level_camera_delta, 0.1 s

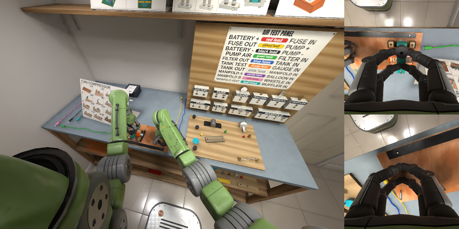R -54 707 392, -1 100 0, -87 -1 50, 0, tips 18 -4 145, 18 5 145, -18 5 145, -18 -4 145. L -250 614 432, 0 100 0, -97 0 24, 20, tips 18 18 147, 18 -19 147, -18 -6 143, -18 6 143. Base. Camera 739, 0 74 67, 100 0 0

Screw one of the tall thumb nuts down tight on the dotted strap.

R503514499500500499500t500526485i500464475m500465476r500535476 L507501497500558500485t500487495i501518493m500504498r500496498 B500500500
